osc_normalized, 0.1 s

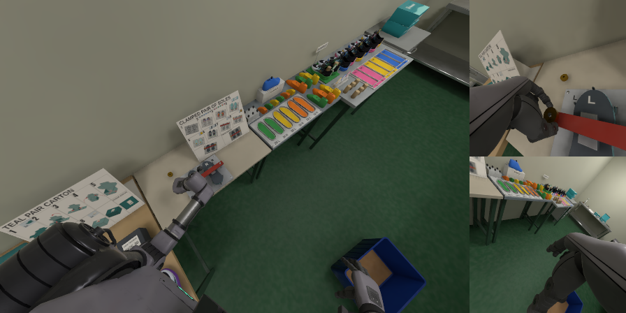R 297 -373 251, 0 0 -100, 100 0 0, 96, tips 15 -12 123, 26 105 124, 5 106 125, -16 106 122, -40 102 103. L 267 387 94, 0 0 -100, 39 -92 0, 14, tips 15 -26 124, 22 -68 125, 5 -43 74, -11 -40 66, -27 -38 60. Base. Head 32 64. Camera 213 33 949, 37 23 -90, 53 -85 0

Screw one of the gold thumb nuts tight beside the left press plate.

[0.000, 0.000, 0.000, 0.000, 0.000, 0.000, -1.00, 0.000, 0.000, 0.000, 0.000, 0.000, 0.000, 0.000, 0.000, 0.000, 0.000, 0.000, 0.000, 0.000, 0.000, 0.000, 0.000, 0.007, 0.001, -0.001, 0.003, -0.314, 1.00, 0.006, -0.052, -0.026, -0.004, 0.047, -0.028, 0.000, 0.000, 0.000, 0.000, 0.000, 0.000, 0.000, 0.000, 0.000, 0.000, 0.000, 0.000, 0.000, 0.000]
